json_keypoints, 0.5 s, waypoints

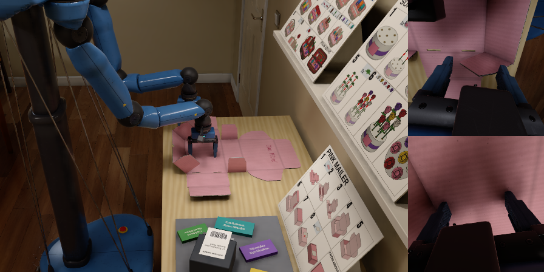R 482 4 15, 0 0 -100, 100 0 0, 94. L 430 124 100, -1 0 -100, -99 17 1, 76. Base. Camera 363 -1469 1049, 7 84 -54, 100 -7 1
{"right": {"points": [482.0, 3.8, 134.8, 425.3, 3.7, 14.7, 538.9, 4.0, 14.8]}, "left": {"points": [430.7, 124.1, 220.3, 382.8, 131.9, 100.6, 477.0, 115.6, 100.1]}, "base": [0.0, 0.0, 0.000]}

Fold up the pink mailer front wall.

{"right": {"points": [479.8, 2.3, 130.0, 443.1, 2.2, 10.0, 516.8, 2.4, 10.0]}, "left": {"points": [481.0, 130.3, 211.8, 433.6, 130.6, 91.8, 528.5, 130.9, 91.9]}, "base": [-0.1, 0.0, 0.000]}
